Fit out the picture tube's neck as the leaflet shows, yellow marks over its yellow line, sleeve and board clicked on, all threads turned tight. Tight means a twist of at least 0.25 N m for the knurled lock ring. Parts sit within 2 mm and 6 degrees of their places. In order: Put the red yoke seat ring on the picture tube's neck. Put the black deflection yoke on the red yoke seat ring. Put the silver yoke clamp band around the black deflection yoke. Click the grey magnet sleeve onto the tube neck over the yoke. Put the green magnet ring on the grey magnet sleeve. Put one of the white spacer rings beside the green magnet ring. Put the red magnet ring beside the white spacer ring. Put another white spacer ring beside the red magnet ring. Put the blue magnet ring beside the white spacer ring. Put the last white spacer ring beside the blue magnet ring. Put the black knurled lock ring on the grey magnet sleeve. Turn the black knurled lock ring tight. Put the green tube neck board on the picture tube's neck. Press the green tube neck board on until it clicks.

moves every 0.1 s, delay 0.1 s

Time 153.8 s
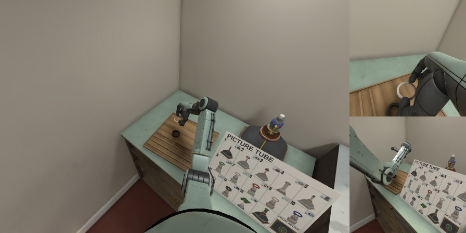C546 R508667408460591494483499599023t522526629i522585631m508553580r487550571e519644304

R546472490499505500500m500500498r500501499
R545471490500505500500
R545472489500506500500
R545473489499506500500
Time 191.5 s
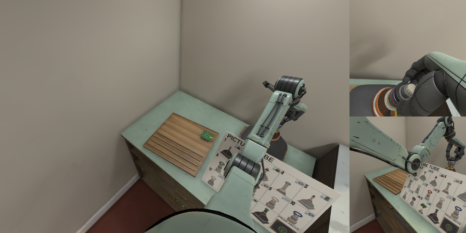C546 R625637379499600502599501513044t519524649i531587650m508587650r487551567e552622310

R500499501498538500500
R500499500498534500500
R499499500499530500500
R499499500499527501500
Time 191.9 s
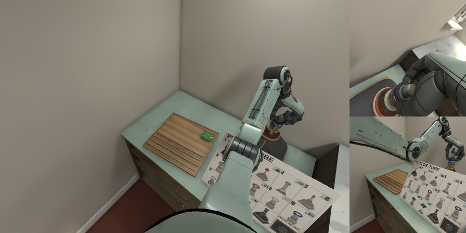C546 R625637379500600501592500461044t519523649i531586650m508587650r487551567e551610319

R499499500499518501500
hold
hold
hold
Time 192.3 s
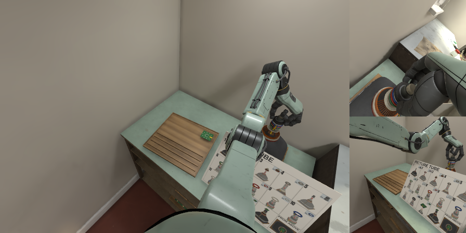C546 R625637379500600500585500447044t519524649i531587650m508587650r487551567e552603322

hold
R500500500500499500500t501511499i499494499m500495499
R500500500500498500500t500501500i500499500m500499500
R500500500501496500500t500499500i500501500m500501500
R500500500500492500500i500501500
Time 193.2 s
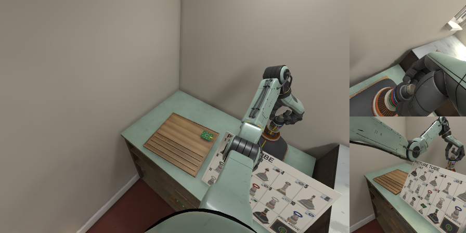C546 R625637379500600500599500483050t520521649i531589650m508590650r487551567e551616316

R500500499501462500500t500499500m500502500
R501501500500459500500i500501500r500499502
R501501500500459500500t500501500r500499506
R500500499501458501500r500499506
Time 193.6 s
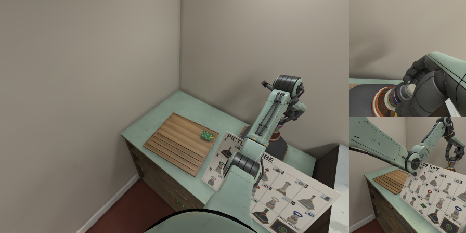C546 R625637379500600499591500542052t519520649i531591650m508592650r487550570e553625306

R500500499501458501500r500499507
R501499500501458501500r500499506
R500500500501458501500r500499505
R500500500501459501500r500500503
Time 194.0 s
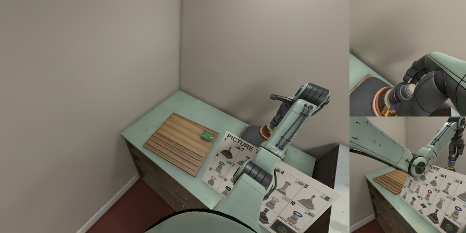C546 R625637379501600500547500588052t520521649i531592650m508592650r487549578e561624300

R500500500501460501500r500500502
R501499500501463501500
R501500499500466501500
R500500500500469501500
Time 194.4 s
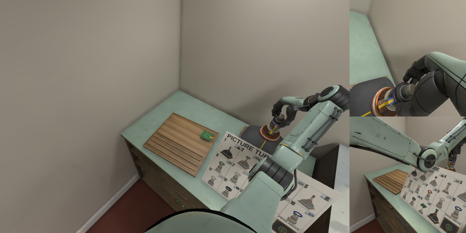C546 R625637379501600500492500600052t520520649i531592650m508592650r487549580e571613299

R500499500501476501500
R500499500501484501500
R499500499500488501500
R500500499499488500500t500501500
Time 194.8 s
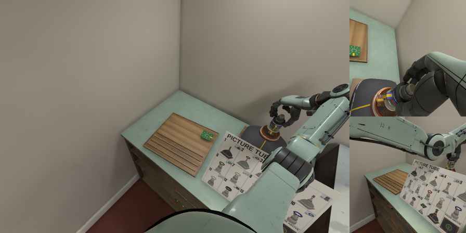C546 R625637379500600501463499593052t520520649i531592650m508592650r487549580e576602301

R501499500500488500500
R500499501500488500500
R500500500500488500500
R500500500500489500500
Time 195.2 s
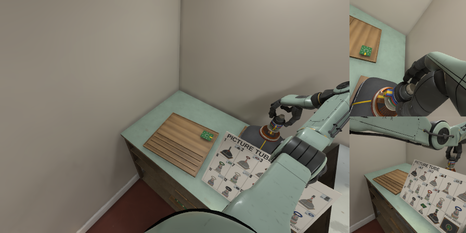C546 R625637379500600500446500584051t520521649i531592650m508592650r487549580e579590303

R500499500500492500500
R499499500500496500500
hold
R500500500
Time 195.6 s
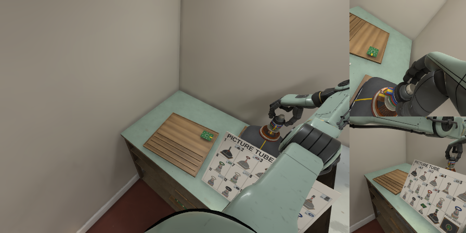C546 R625637379500600500440499580051t520521649i531592650m508592650r487549580e580583305

hold
hold
R500500500500501500500t500504500i500495500m501496500
R500500500500503500500t500505500i500493500m501494500
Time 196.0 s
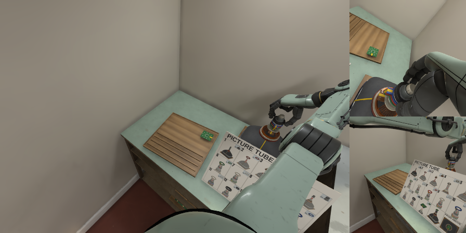C546 R625637379500600500441499580050t520521649i531591650m508591650r487549580e580583304

R500500500500505500500t499500500i500493500
R500500500500506500500t500501500i500498500m500499500
R500500500500510500500t501508499i499496499m499497499r500500499
R500500500500515500500t502516497i499493498m499494498r500500496
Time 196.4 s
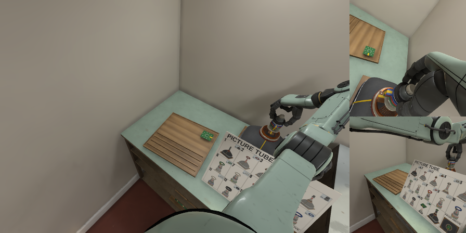C546 R625637379500600500450500586046t519522649i531587651m508588650r487549580e579593303

R500500500500517500500t503521496i499490498m499492497
R500500500500517500500r500500496
R499500500500517500500i498489498m500491498r500500497
R499500500500519500500r500500497
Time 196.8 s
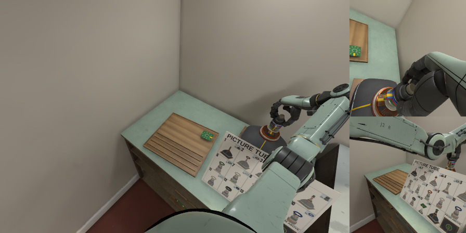C546 R625637379500600500474500596043t519524649i531586650m508587650r487549575e574606300

R500500500500525500500r500500497
R500500500500531500500r500501497
R499500500500535500500
R500500500499538500500r500501497
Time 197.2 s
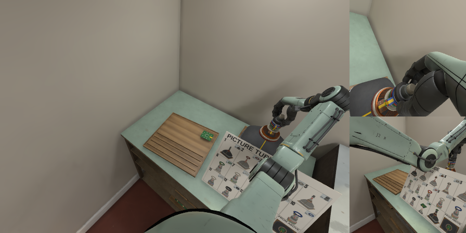C546 R625637379499600501518499598043t519524649i531586650m508587650r487549571e567619298

R500500500499539500500
R499500500499541500500
R499500500499542500500r500501498
R499500501499542500500
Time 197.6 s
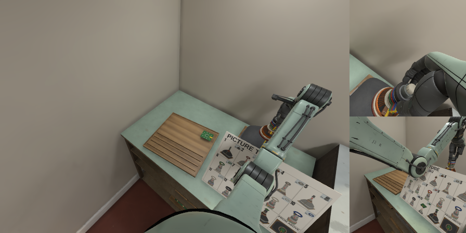C546 R625637379499600501572500569043t519524649i531586650m508587650r487550568e557626301

R499500501499542500500
R499500500499542500500
R499500501498541500500
R499500501498541500500
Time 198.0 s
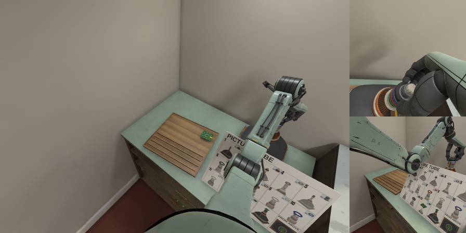C546 R625637379499600502599501513043t519524649i531586650m508587650r487551567e552622310

R499500501498538500500
R500499501498533500500
R500499500499530500500
R499499500499528500500
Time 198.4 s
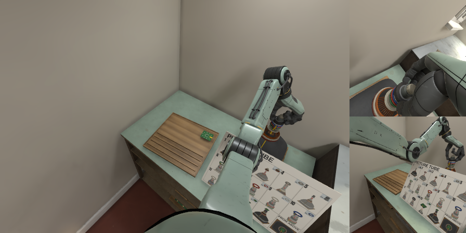C546 R625637379500600501592500461043t519524649i531586650m508586650r487551567e551610319

R499499500499518501500
hold
hold
hold
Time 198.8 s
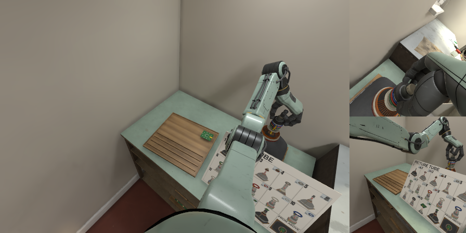C546 R625637379500600501585500447043t519524649i531586650m508587650r487551567e552604322

hold
R500500500500499500500t501511499i499494499m500495499
R500500500500498500500t500501500i500499500m500499500
R499500500500496500500t500499500i500501500m500501500
R499500501500492500500i500501500
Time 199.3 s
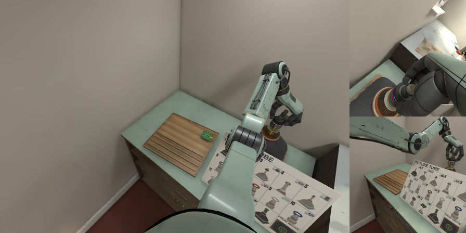C546 R625637379500600500586500449045t519522649i531587651m508587650r487551567e552605321

R500501501500483500500t500499500i500501500m500501500
R500500500500474500500m500501500
R500501500500469500500t500497500i500503500m500503500
R500500500500465500500t500497500m500504500
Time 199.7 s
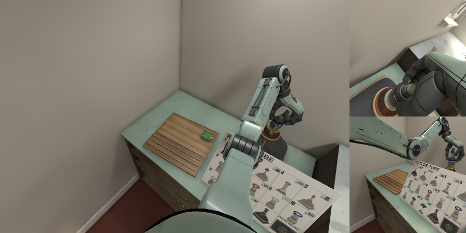C546 R625637379500600500597500477049t520521649i531589651m508589650r487551567e551616316

R500500499501462500500t500498500m500503500r500500501
R500500499501460501500t500501500i500501500m500501500r500498506
R500500499500459501500i500500499m500499499r500497507
R501500500501458500500r500498508
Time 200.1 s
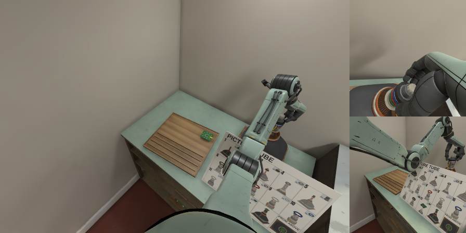C546 R625637379500600500594501535053t519519649i531591651m508592650r487549571e553625306

R500501500501458500500r500500506
R500500500501458501500t500501500r500500505
R501500499501458501500
R501499499501459501500
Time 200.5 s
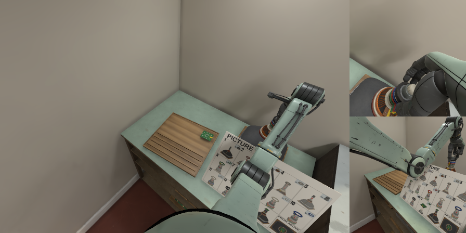C546 R625637379501600499554500584051t520521649i531591650m508591650r487548579e561624300

R501500500501460501500
R501500500501463501500
R500500499500467501500
R500499500500469501500
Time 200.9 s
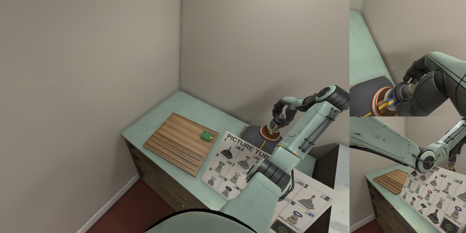C546 R625638379501600500498500600051t520521649i531591650m508591650r487548579e571613299

R500499500500475501500
R500499500501483501500
R500500499500488501500
R500500499500489500500
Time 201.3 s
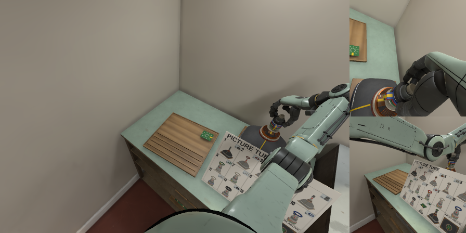C546 R625637379500600501465499594051t520521649i531591650m508591650r487548579e576602301

R500499500500488500500
R500499500500488500500
R500499500500488500500
R500500500500488500500
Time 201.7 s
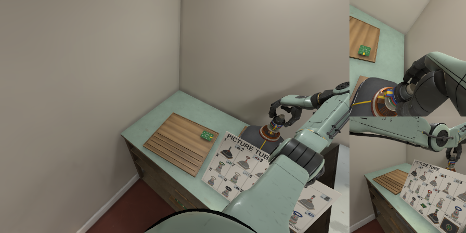C546 R625637379500600500449500586051t520521649i531591650m508591650r487548579e579591303

R500499500500492500500
R500499500500497500500
R500500500500499500500
hold
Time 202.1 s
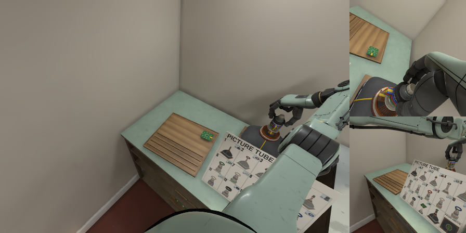C546 R625637379500600500440499580051t520521649i531591650m508591650r487548579e580583304

hold
hold
R500500500500502500500t500504499i500497500m501497500
R500500500500503500500t500506499i500496500m501496500
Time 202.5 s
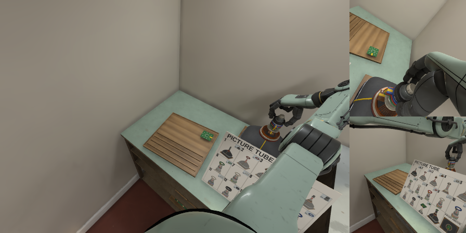C546 R625637379500600500441499581050t520521649i531591650m508591649r487548579e580584304

R500500500500504500500t500501500i500496500m500496500
R500499501500506500500t500499500i500501500m500499500
R500500500500511500500t501506500i499498500m500498500r500500499
R500500500500515500500t501514498i499495499m500495499r500500497
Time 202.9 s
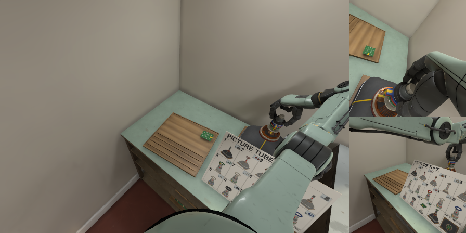C546 R625637379500600500450500587047t519522649i531589650m508588650r487548579e579593303

R499501500500517500500t502519497i499491499m499492498r500500496
R499500500500517500500
R499500500500517500500t502518496i499490498m500491497r500500497
R499500500500519500500r500500497
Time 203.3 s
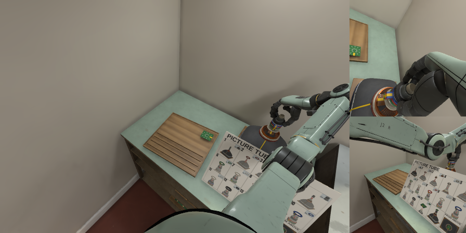C546 R625637379500600501474499596044t519524649i531588650m508587650r487548575e574607300

R499500500500525500500r500500497
R499500500500531500500r500501497
R499500500500535500500t503519497i499491499m499492498r500501497
R499500501499538500500
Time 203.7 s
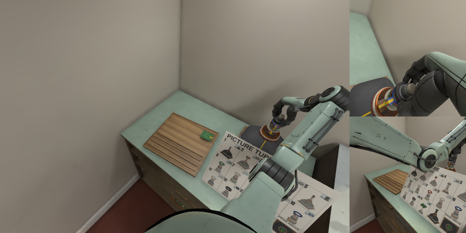C546 R625637379500600501518499598044t518524648i531587650m508587649r487549571e567619298

R499500501499540500500r500501497
R499500501500541500500
R499500501499541500500
R499500501499542500500i499491498r499502499
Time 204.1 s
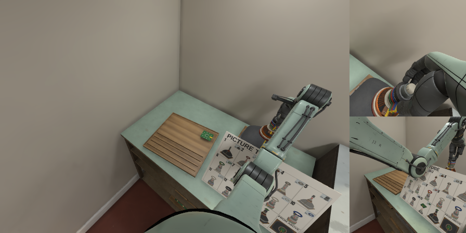C546 R625637379499600501572500570044t518524649i531588650m508587649r487550568e557626302

R499500501499542499500
R499500501498542500500
R500500501498542500500
R500500501498541500500
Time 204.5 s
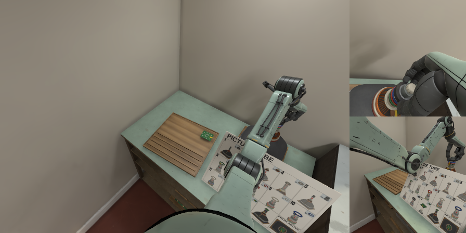C546 R625637379499600501599501513044t519524649i531588650m508587649r486552568e552622310

R500500501499538500500
R500500501499534500500
R500500501498530500500
R500500501498528500500
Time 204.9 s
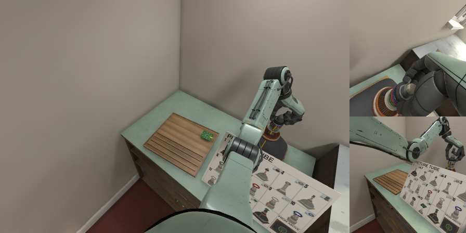C546 R625637379499600501592501461044t518524649i531587650m508587649r486552568e552610319

R500500501499518500500
hold
R500499500
hold
